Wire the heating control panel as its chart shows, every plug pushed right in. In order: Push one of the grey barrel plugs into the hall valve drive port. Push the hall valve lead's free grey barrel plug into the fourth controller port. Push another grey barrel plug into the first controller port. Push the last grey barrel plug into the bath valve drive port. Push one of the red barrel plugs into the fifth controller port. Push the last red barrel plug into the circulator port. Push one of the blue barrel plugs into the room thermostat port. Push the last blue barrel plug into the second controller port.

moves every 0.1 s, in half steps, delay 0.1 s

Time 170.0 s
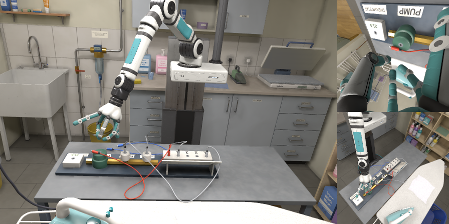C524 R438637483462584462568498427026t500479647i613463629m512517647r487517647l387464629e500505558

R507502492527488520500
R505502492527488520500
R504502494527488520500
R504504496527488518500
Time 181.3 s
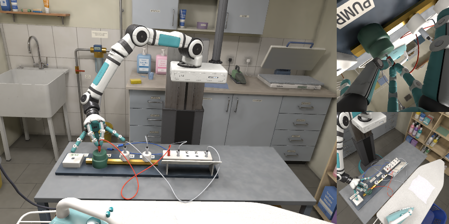C524 R436648484536550421510414450005t500490647i613464629m507509647r493509647l387464629e468539570

R502502506511500511500t500500499r517493490
R501502508523498520500
R501502508528498524500
R501502508527498522500
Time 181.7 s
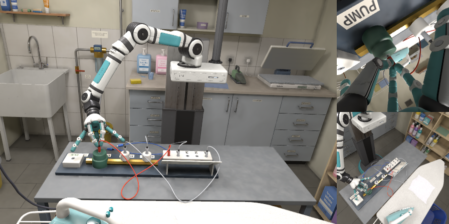C524 R435649485531561427518421441006t500490646i613464629m507510647r493510647l387464629e471532568

R501502508517500513500
Rm482496491r518491489
R502502502502500502500m482495491
Rr518490488
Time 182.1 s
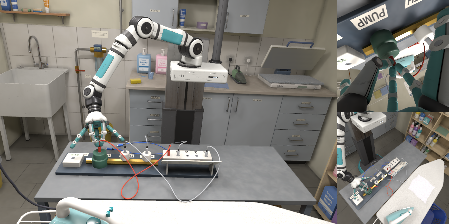C524 R435650486525570434525429434008t500490646i613464629m507511648r493510648l387464629e473529568

Rm481495490
Rm481494490
R502502506r519489487
R501506508
R502510506m481493489
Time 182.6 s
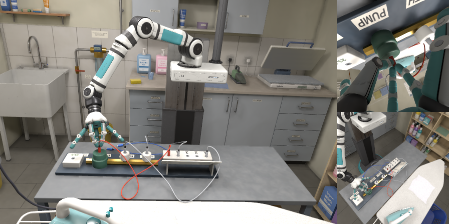C524 R435650486525570434525429434007t500490646i613464629m507511648r493510648l387464629e473529568

R502512506
R502518506m480492488r519488486
R502520506m480491488
R502518506m480490487r520486485
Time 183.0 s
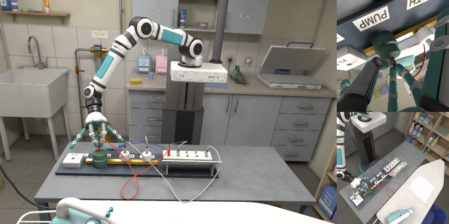C524 R435650487525570433525428435010t500490646i613464629m508513648r493512648l387464629e473530568

Rm479488486r520485484
R504512502m479487486r520483484
R504510502m479486485r520483483
R504510502m479485485r520482483
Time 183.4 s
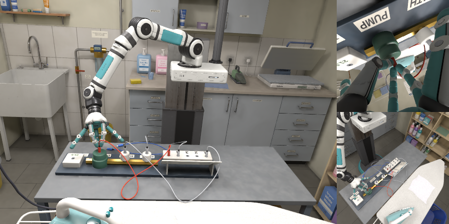C524 R434650487525570433525428435010t500490646i613464629m508513648r493512648l387464629e473530568

Rm479485484r520482482
Rm478484484r520481482
Rm478484483r521481481
R502510504t500497501m480486484r519483482
R502508502t500494500m482489484r517487482
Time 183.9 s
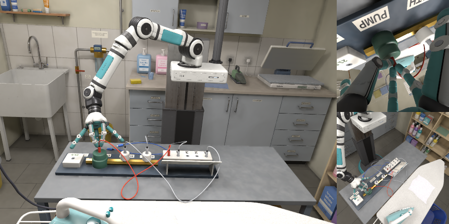C524 R435650487525570433525428435009t500489646i613464629m507511648r492511648l387464629e473530568

R504504502t500491500m485493484r515491483
R502504504t500489500m488498486r512496485
R502504506t500491500m490501488r511500488
R499500510m490502491r510501491
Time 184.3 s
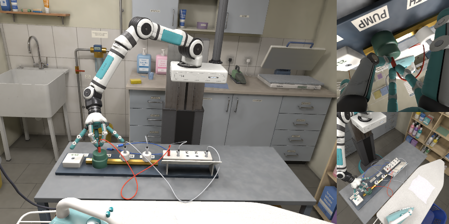C524 R435651486525570434525429434017t500479646i613464629m508512642r491511642l387464629e473530567

R499496512t500496501m491502493r509501493
R497494512m492502496r508501496
R497492514t500495502m493502498r507501498
R495490518t500495502m493502499r506502499
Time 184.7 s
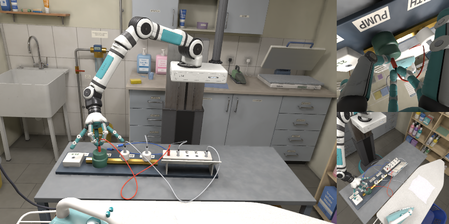C524 R434651488525571434525429434023t500477646i613464629m509517641r491515641l387464629e473529568

R495486520t500495502m495501500r505501500
R494480522t500499500m495500500r504501500
R495474520t500501499m501502503r497503504
R497474514t500502499m504502504r494504505
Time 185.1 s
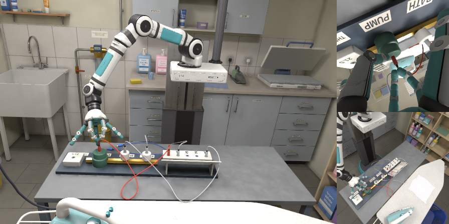C524 R433647492525571434525429434028t500474647i613464629m507520643r493517642l387464629e472526571

R497474510m505501503r494503504
R500482506m507499502r495501502
Rr497500501
hold
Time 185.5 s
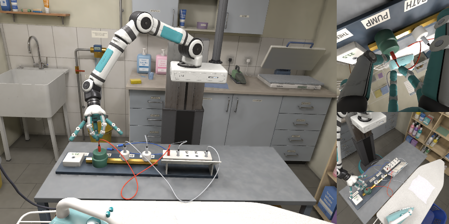C524 R432644493525571434525429434032t500475646i613464629m513520646r487520646l387464629e473523572

hold
R503492516500502498500t500503500m499498500r501498500
R504486532502504498500t500502500m499499500r500499500l501500501
R509482547508502507500t500505498i496501503m497496498r502496498l504501504
R516484553513498515500t500502500i500499500m499499500r501498500l500499500
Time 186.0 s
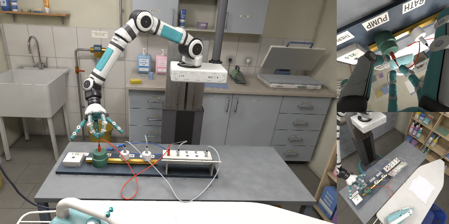C524 R432642497524572435524430432030t500477646i613464629m513519646r487519646l387464629e474518575

R521488548517494521500t500501500i501500500r501499500l500500499
R521494538518490525500t500503499i498501502m499498499r502498499l501500501
R522496530518486529500t500500501i501500499m500499501r500500501l499500499
R520498527518486529500t500501500i499500500m499499500r501499500l499500500
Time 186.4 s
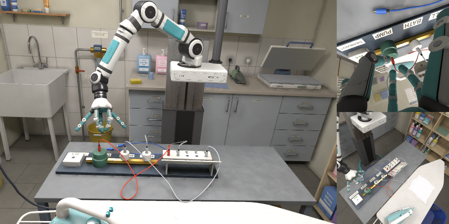C524 R436641507514582445538444427024t500480645i611464631m512517645r488516645l388464630e480508576

R520498526516486527500t500498501i502499498m501501501r499501501l499500499
R520498524516484527500
R520500524516482527500
R521502522516482527500
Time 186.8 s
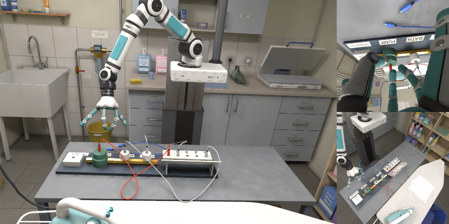C524 R440641513501590456557463427026t500479646i613463629m513517646r488517646l387463629e487501575

R521502520514482527500
R521502520514482527500
R519502519514480525500
R519504517514480525500
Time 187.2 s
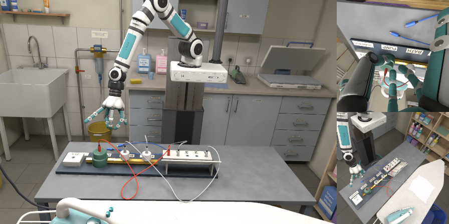C524 R443642517488593466573485433026t500479646i613463629m513517646r487517646l387463629e492497574

R519506517514480525500m499500500
R519506519514478525500
R519506517512478525500
R519506517512478525500
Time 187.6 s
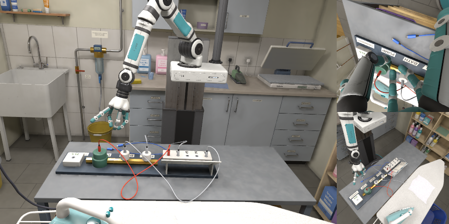C524 R447643521475593473584506445026t500479646i613463629m512518646r487517646l387463629e497495572

R521508518512478523500
R521508520512478523500
R519508519512476523500
R519508517512476523500
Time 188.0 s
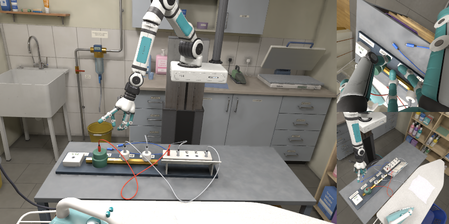C524 R450645524463590476589526462026t500479646i613463629m512517646r487517646l387463629e500495569

R519510517512476523500
R519510517512476523500
R519512517512476523500
R519514517513476521500
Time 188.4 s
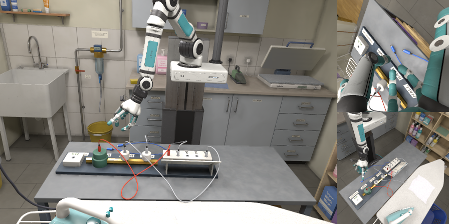C524 R454647527453585476588544482026t500479646i613463629m512517646r487517646l387463629e502497565

R519514517513474521500
R519514517513474521500
R521520518511474521500
R519522517511474521500
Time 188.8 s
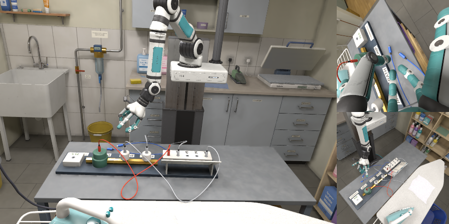C524 R458651531444579474581559504026t500479646i613463629m512517646r487517646l387463629e502502560

R519526517511474521500
R517530517511474521500
R513536513509476519500
R509538509507480515500
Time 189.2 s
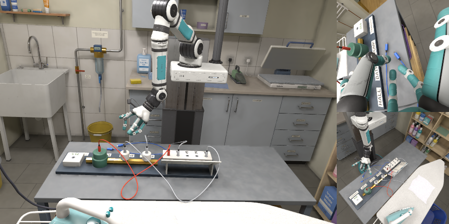C524 R461657534438572469568569524026t500479646i613463629m512517646r487517646l387463629e500512553

R504530504505486510500
R500520502501490508500
hold
hold
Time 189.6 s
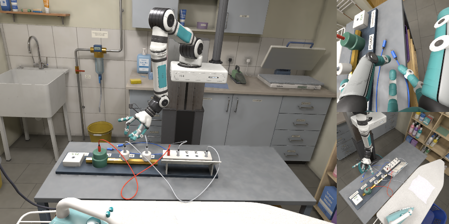C524 R462663534436568465560573533026t500479646i613463629m512517646r487517646l387463629e498519550

R500498502
hold
hold
hold
R500500502
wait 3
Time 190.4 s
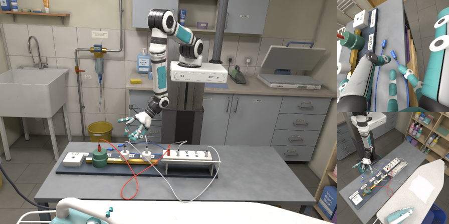C524 R462663534436568464560573533026t500479646i613463629m512517646r487517646l387463629e497519550

R492504499
R482510493
R473516488500502500500
R469520484
R477520488500502500500
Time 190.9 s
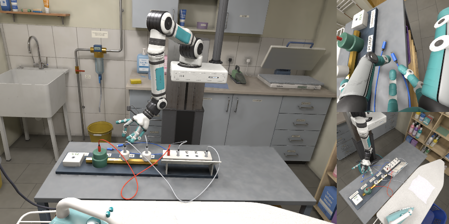C524 R457666532436568465560573532026t500479646i613463629m512517646r487517646l387463629e494522550

R488520495
R496514500
R498510500
R496506500
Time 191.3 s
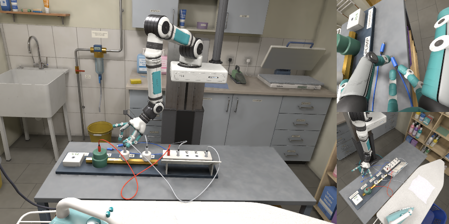C524 R455670530436568465560573532026t500479646i613463629m512517646r487517646l387463629e493526549

R494504500
R492502497
R494502498t500501500m500499500r501499500
R500508500t500505500m498496500r503496500
